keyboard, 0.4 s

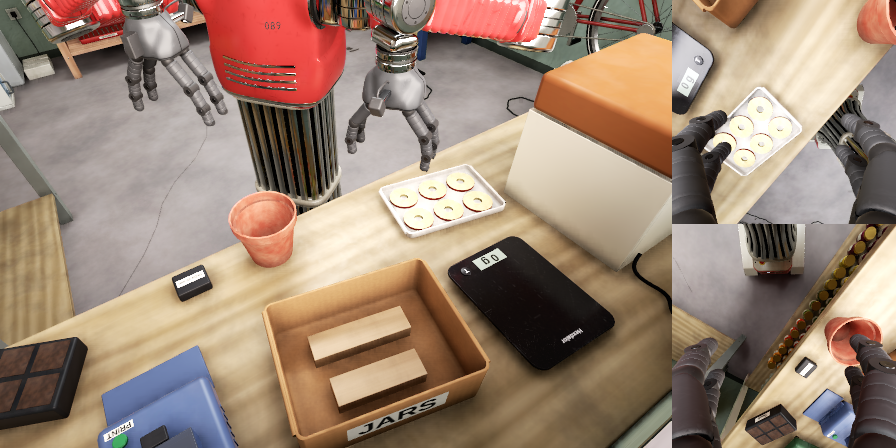R -286 346 632, 0 100 0, 92 0 -39, 126, tips 18 -74 147, 18 74 147, -18 74 147, -18 -74 147. L 72 422 585, 0 100 -1, -90 0 43, 114, tips 18 65 147, 18 -65 147, -18 -65 147, -18 65 147. Camera 1486, -4 72 70, 100 5 0

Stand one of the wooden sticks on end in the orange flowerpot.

R> a18 r1 w14 L> d6 f7 s83 k2 e11 x26 thumb 0 -8 0 index 0 14 0 middle 0 14 0 ring 0 -14 0
